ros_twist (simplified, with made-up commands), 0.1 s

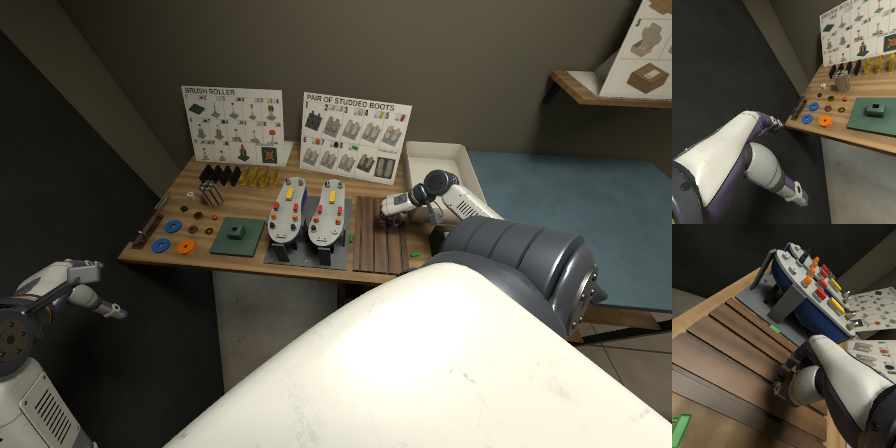R 335 -468 48, 3 -2 -100, 72 70 0, 2, tips 16 34 124, 16 58 126, 7 44 67, -10 42 60, -22 41 54. L 497 197 253, 18 -9 -98, -98 -8 -18, 96, tips 15 12 123, 21 -106 124, 4 -106 125, -13 -107 122, -28 -104 102. Base. Head -40 54. Camera 106 -46 672, 45 -37 -81, -64 -77 0

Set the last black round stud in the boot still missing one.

right_twist: {linear: {x: -0.025, y: -0.022, z: -0.002}, angular: {x: -0.38, y: -0.39, z: 0.01}}
right_gripper: {position: 0.000}
right_thumb: {thumb_x: 0.000, thumb_y: 0.000, thumb_z: 0.000}
right_index: {index_x: 0.000, index_y: 0.000, index_z: 0.000}
right_middle: {middle_x: 0.000, middle_y: 0.000, middle_z: 0.000}
right_ring: {ring_x: 0.000, ring_y: 0.000, ring_z: 0.000}
right_little: {little_x: 0.000, little_y: 0.000, little_z: 0.000}
left_twist: {linear: {x: 0.000, y: 0.000, z: 0.000}, angular: {x: 0.00, y: 0.00, z: 0.00}}
left_gripper: {position: 0.096}
left_thumb: {thumb_x: 0.000, thumb_y: 0.000, thumb_z: 0.000}
left_index: {index_x: 0.000, index_y: 0.000, index_z: 0.000}
left_middle: {middle_x: 0.000, middle_y: 0.000, middle_z: 0.000}
left_ring: {ring_x: 0.000, ring_y: 0.000, ring_z: 0.000}
left_little: {little_x: 0.000, little_y: 0.000, little_z: 0.000}
cmd_vel: {linear: {x: 0.000, y: 0.000}, angular: {z: 0.00}}
head: {pan: 0.00, tilt: 0.00}
